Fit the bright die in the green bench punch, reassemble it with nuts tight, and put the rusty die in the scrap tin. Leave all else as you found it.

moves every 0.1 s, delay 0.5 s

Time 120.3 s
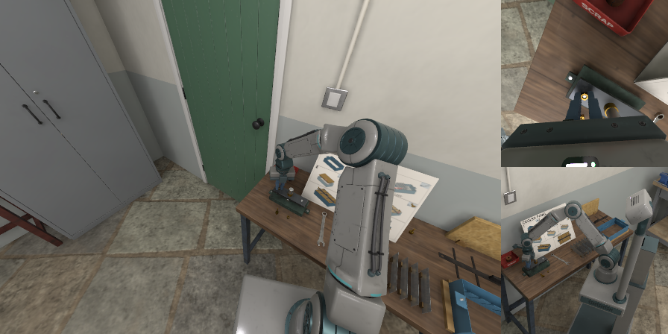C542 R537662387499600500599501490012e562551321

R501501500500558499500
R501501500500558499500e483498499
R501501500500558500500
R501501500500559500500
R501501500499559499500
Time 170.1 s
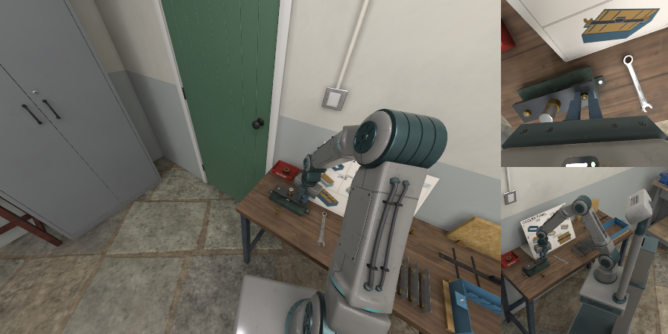C542 R562663369500600500557500418013e559540308

R500500500500557500500
R500500500500557500500
R500500500499558500500
R500500500499558500500
R500500500500554499500
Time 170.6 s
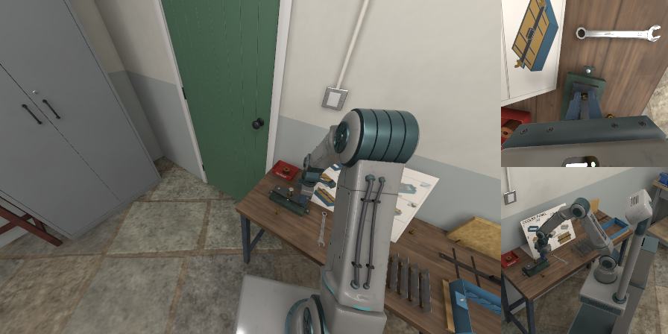C542 R562662369500600500469500405013e550539309

R501500500500534499500e483503503
R501500500500514500490
R501500500500503500493
hold
hold
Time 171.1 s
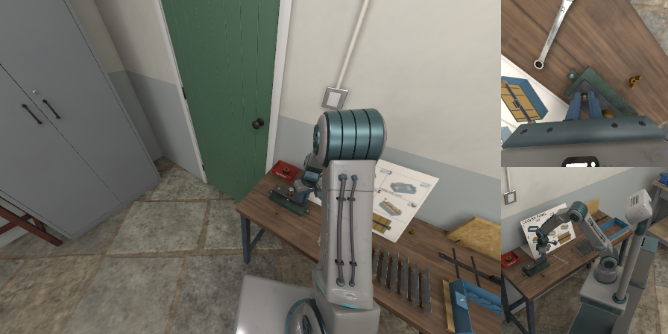C542 R562663368499600500401499488013e541540311

hold
hold
R500500500500500500512
hold
hold
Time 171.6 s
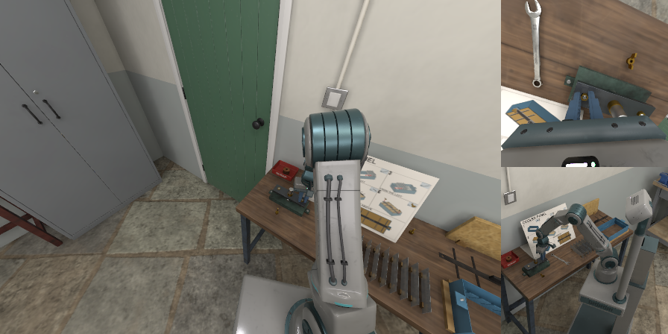C542 R562663369500600500402500519014e536541312

R500500500
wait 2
R500495500
R501490499500497500504e496496494
R504487495500484500500
R507489489500470500500
R511493483500457500500
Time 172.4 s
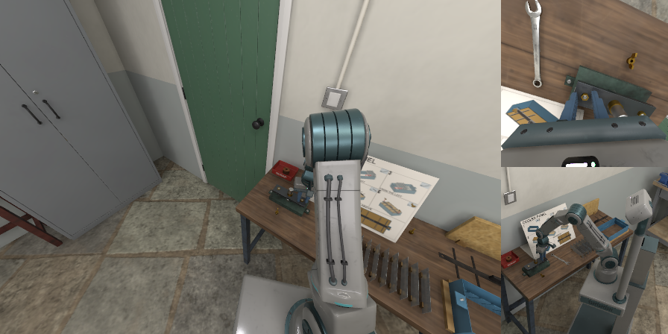C542 R562663369500600500402500519026e536541312

R514497480500449500500
R515499479500446500500
R515500479500445500500
R514501478500445500500
R514502478500445500500
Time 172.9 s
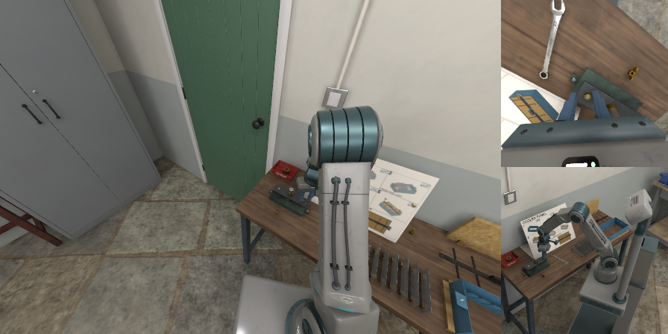C542 R564658366500600500401500490030e538538308

R515502479500445500500
R515503479500445500500
R514505479499445500500
R514508480499445500500
R513511481500445501500
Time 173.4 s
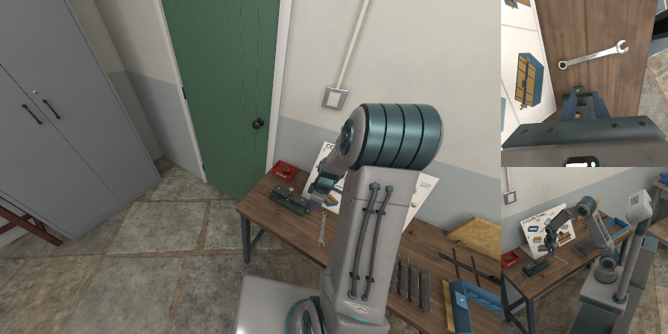C542 R571658355500600500452500412030e548533301

R511514484500447501500
R507514489500452500500
R503512495500460500500
R501507498500476500500
R501502500500491500500
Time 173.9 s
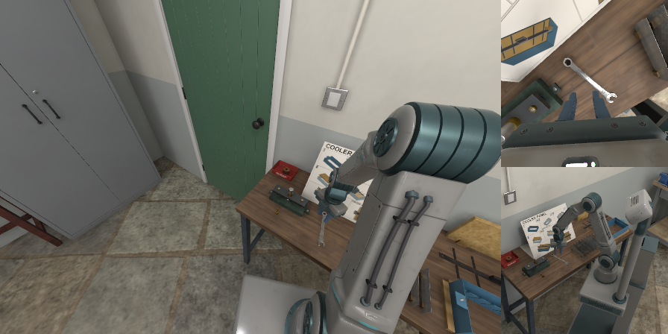C542 R579661344500600500547500412030e558531295

hold
hold
R499512499
R498523499
R498524499e509512517
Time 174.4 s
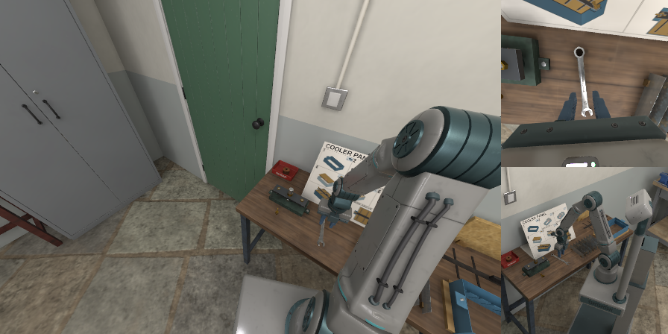C542 R581666340500600500591500459030e567533294

R498517499e507509512
R499511499
R499508500
R500504501
hold
hold
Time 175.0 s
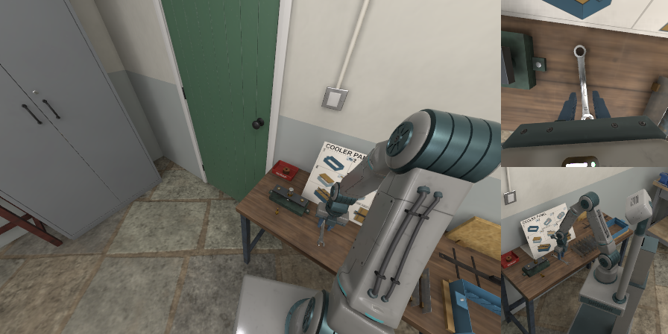C542 R581673340500600500591500459030e569537299

R500500500500500500470
hold
hold
hold
hold
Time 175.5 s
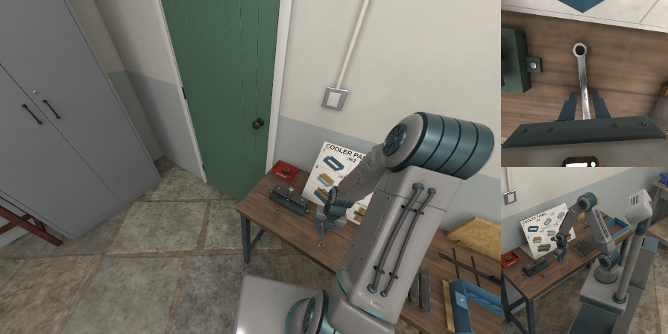C542 R581677340500600500591500459030e570539302

hold
R500494500
R500488500
R500481499
R500478500500497500500
R500480500500484500500
R499484501500469500500
R497485501500455500500
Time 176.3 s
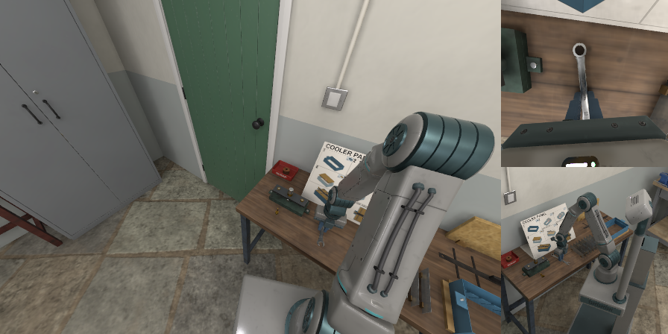C542 R580676340500600500591500459013e570538302

R495484502500447500500
R493484503500444500500
R491485504500444500500
R488488505500443500500
R486490505500443500500
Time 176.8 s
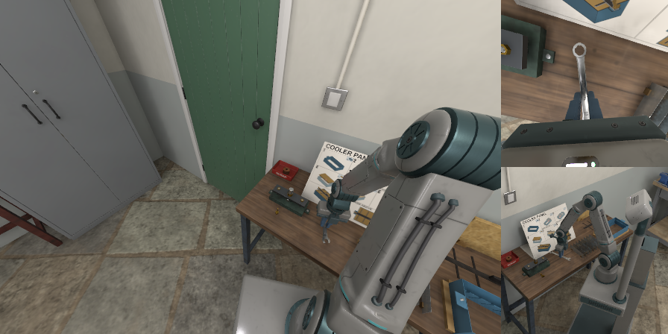C542 R580667340500600500598500480013e569533294

R485493505500443501500
R484495506500444501500
R484497506500444500500e514505499
R483498506500444500500
R483499506500444501500
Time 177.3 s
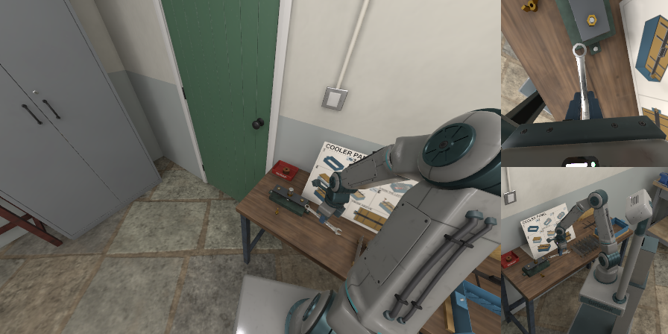C542 R576659342500600500571500571013e571531287

R483501506500444501500
R485504506501443501500
R488508505501444500500
R492509503500450500500
R496508501500459500500
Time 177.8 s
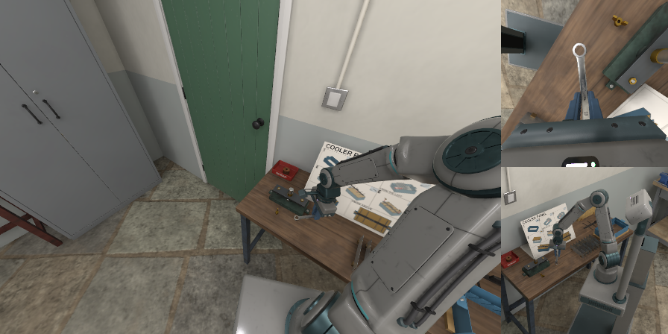C542 R568656345500600500477500597013e577533285

R499504500500476501500
hold
R499500500500499500500
hold
R500500500
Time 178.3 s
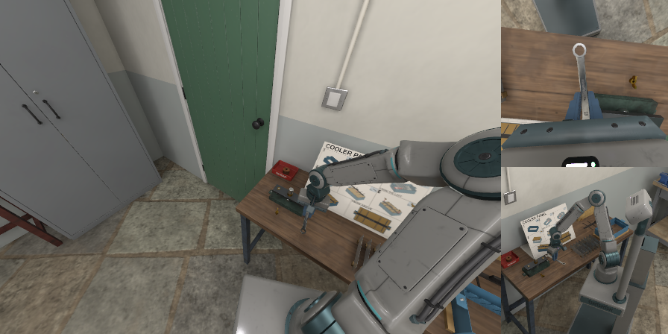C542 R561659347500600500406500535013e587539289

R500503500
R499506501500501500500
R499506502
R500503503
hold
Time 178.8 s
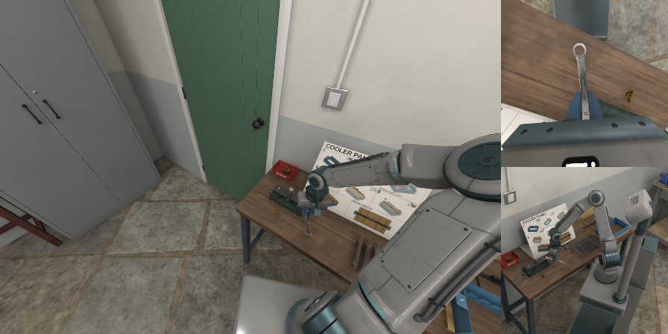C542 R561660347500600500401500514013e590541290

R500500502
hold
R499500502
hold
R499500502
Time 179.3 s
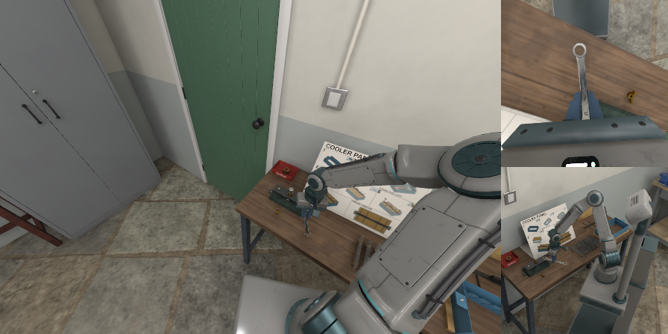C542 R561662348500600500401500515013e590542292

R499499503
R499499504
R499500506
R499500507
R500500506
hold
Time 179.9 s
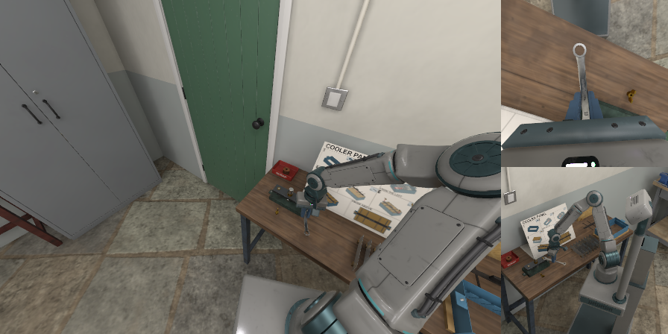C542 R560662349500600500401500515013e590543292

hold
R497500501500505500500
R493500502500511500500
R489500503500518499500
R486500504501522500500
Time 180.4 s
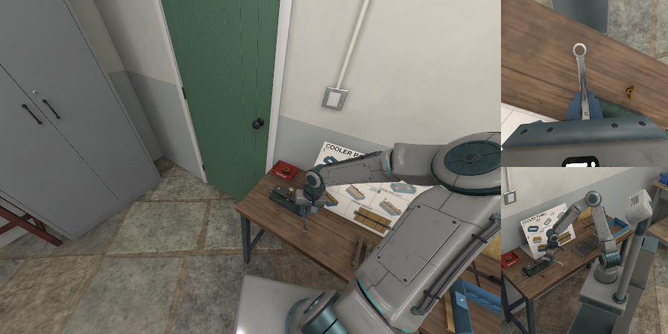C542 R560662351500600500401500515013e590544294

R484499507501526500500
R483499509501528500500
R483499511500530500500
R484499514501530501500
R485499516501530501500
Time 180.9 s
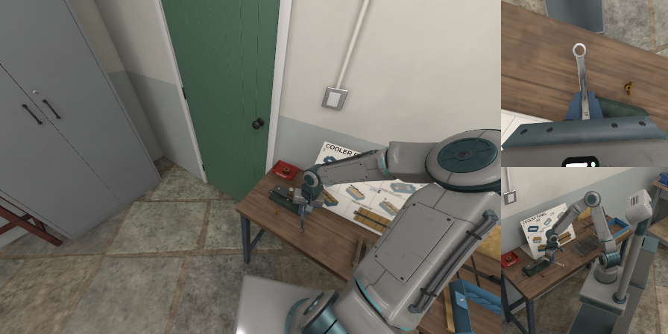C542 R558662352500600499403500525013e587543296

R487499518501530501500
R488500519502529501500
R490500520502528500500
R493499520502525500500
R495499519502523501500
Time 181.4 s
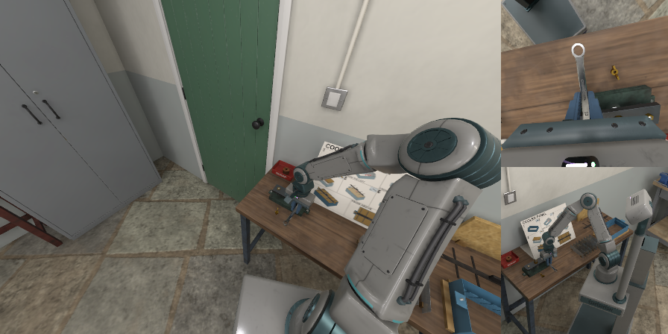C542 R551662355501600499425502566013e578541301

R496499517503518501500
R498499515503514500500
R499499512503509500500
R499499510
hold
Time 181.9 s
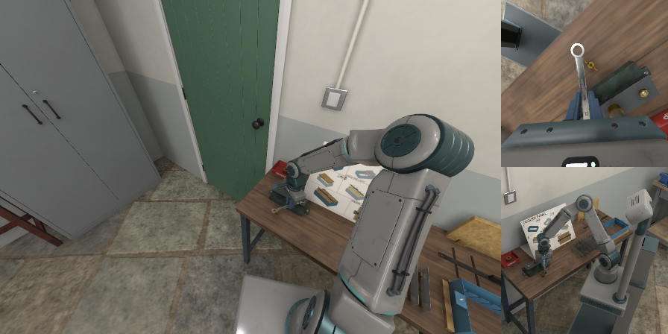C542 R546663363501600497469503595014e571542307

hold
R500499506503500500500
R500499503503498501500
R500499501503497501500
R500499499502497500500
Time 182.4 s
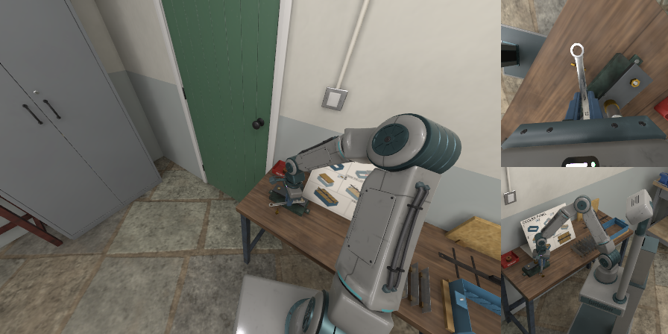C542 R545663366500600497488503599014e569543309

R498499498
R496499497
R492499495
R489497494e499498499
R491492495e499497496
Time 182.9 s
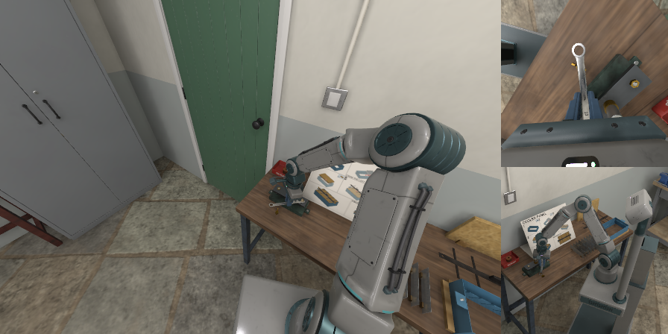C542 R545663365500600500484500599013e570542308

R493489497
R486489497500505500500
R476492499500510500500
R462496507499514500500
R454499519499517500500
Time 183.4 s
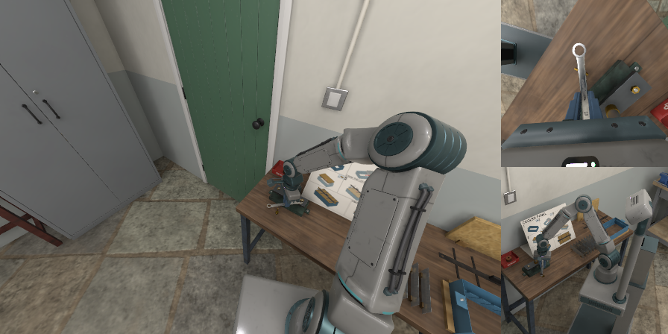C542 R542662363500600500484500599013e569541307

R454500533500518500500
R461500543501518500500
R475500551501518500500
R488501554500517500500
R499505544500515500500
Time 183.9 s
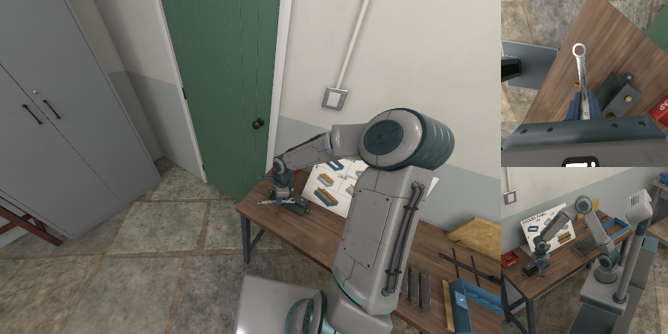C542 R529658365500600500499500600013e563539307

R505508529501513500500
R505506513501508500500
hold
hold
R500499500
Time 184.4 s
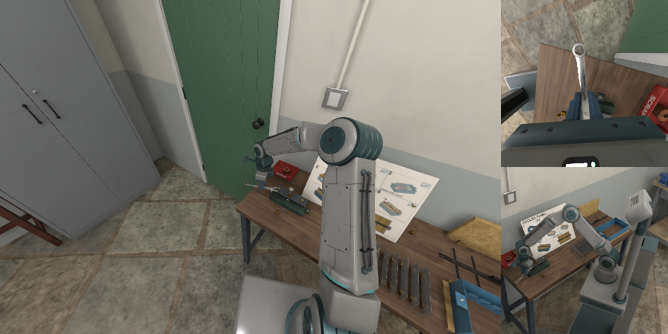C542 R515658386500600499528501596013e552551322

R500500500
R500503500
R500506500500501500500
R501505500
R502503500
R503501499
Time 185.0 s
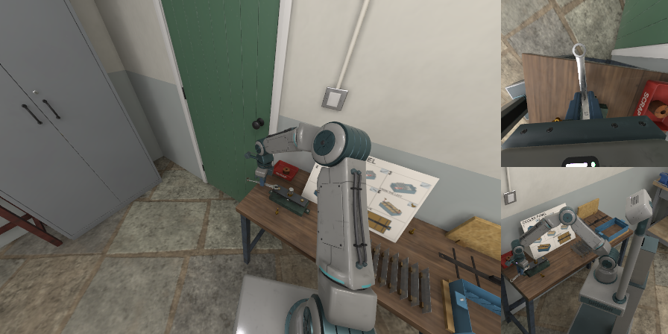C542 R517660394500600500539500592013e551555327

R503500498
R502500499
R501500500
R501500501500501500500
hold
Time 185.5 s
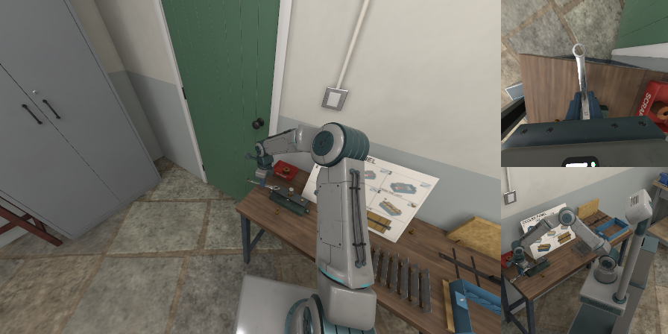C542 R517662394500600500540500592013e550556328

R502499500
R505499499
R507500498
R508500498
hold
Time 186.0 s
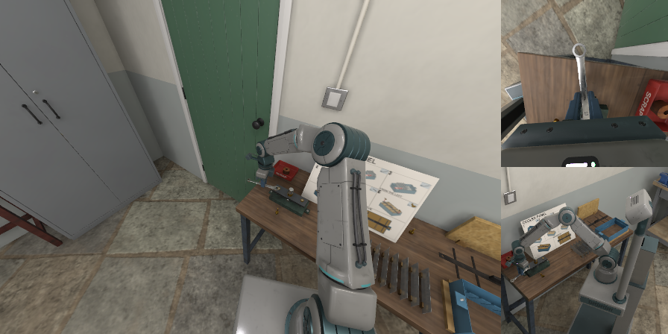C542 R518663394500600500540500592013e551556327

R503499500
hold
hold
R502499503500506500500
R503499507500512500500
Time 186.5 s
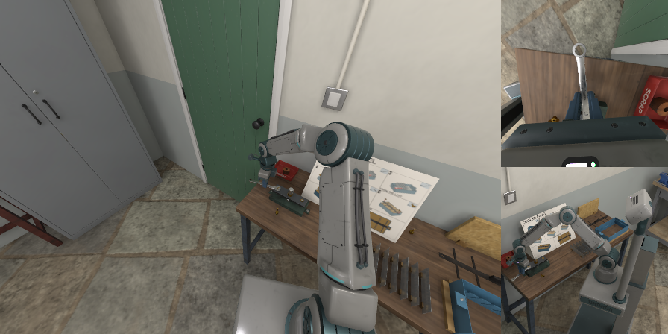C542 R521663393500600500540500592013e552555327

R506500511500520500500
R509500514500525500500
R512500515500529500500
R515500515500531499500
R518500514501533499500
R520500513501533499500
